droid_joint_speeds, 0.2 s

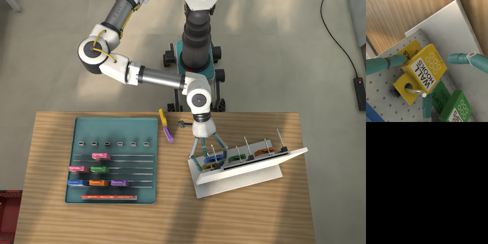R joints 94 36 -97 111 46 -70 -43, 739 -52 108, 63 10 -77, -50 81 -31, 73, tips 0 -43 199, 37 21 199, -38 22 200. Torso joints 269. Base. Camera 890 -165 1139, -30 3 -95, 10 100 0

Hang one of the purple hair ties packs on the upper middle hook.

[0.02, 0.14, -0.02, 0.31, 0.01, -0.11, 0.12, 0.58, 0.000, 0.000, 0.000, 0.000, 0.000, 0.000, 0.000, 0.000, 0.000, 0.001, 0.000, 0.000, 0.00]
